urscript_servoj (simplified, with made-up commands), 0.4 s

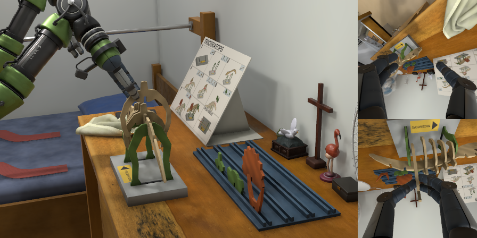R joints -25 19 111 -48 -110 -81, 602 -86 259, 51 9 -86, -4 100 8, 0, tips 0 -8 143, 12 9 145, -12 9 145. L joints 20 16 127 7 -105 -136, 538 295 299, 23 -46 -86, 68 71 -20, 79, tips 0 49 146, 12 -48 147, -12 -48 147. Torso joints 795. Base. Camera 393 -1270 593, 25 92 -32, 96 -27 -4
right: servoj([-0.4315, 0.3294, 1.9441, -0.8357, -1.9263, -1.4132])
right: rq_move(255)
right: set_thumb([0.000, -0.008, 0.143])
right: set_index([0.012, 0.009, 0.145])
right: set_middle([-0.012, 0.009, 0.145])
left: servoj([0.3408, 0.2780, 2.2126, 0.1139, -1.8253, -2.3775])
left: rq_move(95)
left: set_thumb([0.000, 0.049, 0.146])
left: set_index([0.012, -0.048, 0.147])
left: set_middle([-0.012, -0.048, 0.147])
set_torso([0.795])
set_base([0.000, 0.000, 0.0000])

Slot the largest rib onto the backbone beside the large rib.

right: servoj([-0.4318, 0.2968, 1.9015, -0.8178, -1.8923, -1.3448])
right: set_thumb([0.000, 0.008, 0.135])
right: set_index([0.012, -0.007, 0.137])
right: set_middle([-0.012, -0.007, 0.138])
left: rq_move(94)
set_base([0.000, 0.000, 0.0004])
